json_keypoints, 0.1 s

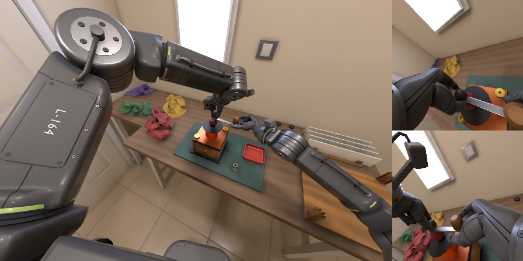R 548 -68 229, 26 90 -36, 96 -28 0, 18, tips 12 18 105, 13 61 105, 5 36 62, -8 34 56, -18 33 50. L 577 15 235, 0 0 -100, -84 -55 0, 11, tips 13 -23 104, 13 -56 105, 6 -37 53, -8 -35 48, -19 -35 43. Base. Camera 135 13 573, 70 13 -70, 18 -98 0
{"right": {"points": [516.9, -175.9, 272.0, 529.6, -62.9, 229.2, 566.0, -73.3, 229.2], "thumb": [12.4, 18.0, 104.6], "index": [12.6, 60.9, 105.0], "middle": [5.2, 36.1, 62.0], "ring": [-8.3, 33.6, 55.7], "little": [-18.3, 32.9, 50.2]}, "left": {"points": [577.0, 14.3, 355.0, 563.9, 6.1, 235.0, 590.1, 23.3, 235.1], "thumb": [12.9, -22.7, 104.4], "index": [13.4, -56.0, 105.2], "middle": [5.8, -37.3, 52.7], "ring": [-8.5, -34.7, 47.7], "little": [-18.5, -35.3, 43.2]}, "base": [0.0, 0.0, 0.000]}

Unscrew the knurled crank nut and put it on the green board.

{"right": {"points": [516.8, -175.7, 272.2, 529.7, -62.8, 229.2, 565.8, -73.2, 229.2], "thumb": [12.5, 18.0, 104.6], "index": [12.5, 60.4, 104.9], "middle": [4.6, 36.2, 62.2], "ring": [-8.4, 34.4, 55.3], "little": [-18.0, 32.2, 50.1]}, "left": {"points": [576.9, 14.7, 355.4, 561.4, 11.3, 235.4, 592.2, 19.4, 235.4], "thumb": [12.9, -21.7, 104.4], "index": [13.4, -57.0, 105.2], "ring": [-8.5, -33.7, 47.7], "little": [-18.0, -34.5, 43.7]}, "base": [0.1, -0.1, 0.000]}
